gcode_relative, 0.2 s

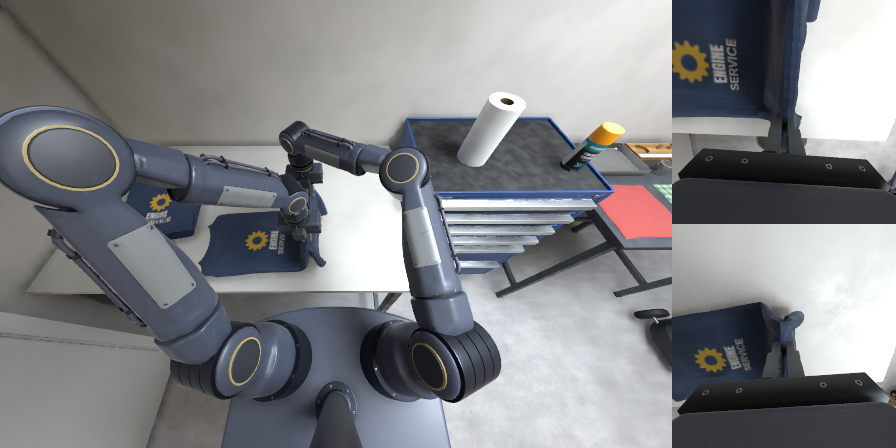R 550 92 985, -3 -7 -100, 1 -100 7, 7. L 378 91 985, 7 -7 -100, 1 -100 7, 6. Base. Head 0 57. Camera 43 1 1586, 54 0 -84, 0 -100 0

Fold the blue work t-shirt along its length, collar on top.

T1 G91 G1 X0.1 Y2.2 Z1.9 A0.0 B0.0 C0.0 S6.6
T2 G91 G1 X-0.1 Y2.4 Z2.0 A0.0 B0.0 C0.0 S6.9
